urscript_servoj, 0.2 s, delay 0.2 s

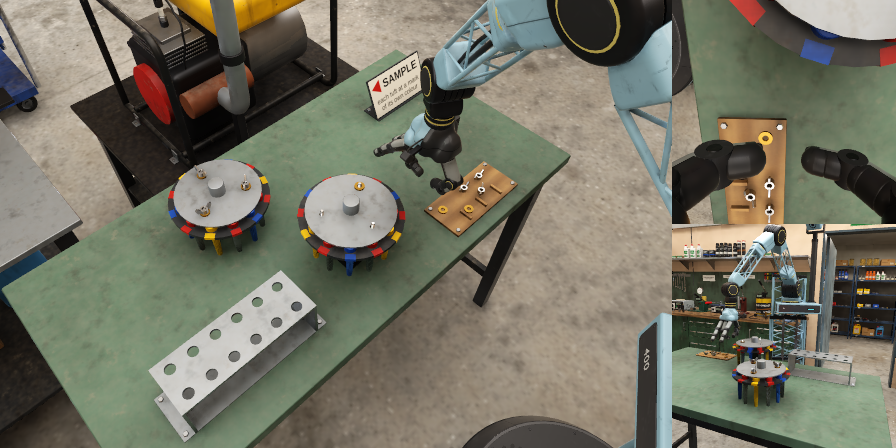R joints 24 45 -21 102 24 37 -30, 581 -421 145, 0 0 -100, 88 -47 0, 26, tips 0 -26 158, 30 124 157, 0 24 160, -30 124 158. Torso joints 649. Base. Camera 499 382 1036, 21 -56 -80, -94 -35 0
servoj([0.4123, 0.7800, -0.3602, 1.7886, 0.4272, 0.6482, -0.5268])
rq_move(211)
set_thumb([0.000, -0.026, 0.158])
set_index([0.030, 0.124, 0.157])
set_middle([0.000, 0.024, 0.160])
set_ring([-0.030, 0.124, 0.158])
set_torso([0.649])
set_base([0.000, 0.000, 0.0000])

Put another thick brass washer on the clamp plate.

servoj([0.5771, 0.8493, -0.2915, 1.8446, 0.4615, 0.5131, -0.6948])
set_index([0.030, 0.125, 0.157])
set_middle([0.000, 0.023, 0.160])
set_ring([-0.030, 0.125, 0.158])
set_torso([0.650])
set_base([0.000, 0.000, 0.0002])
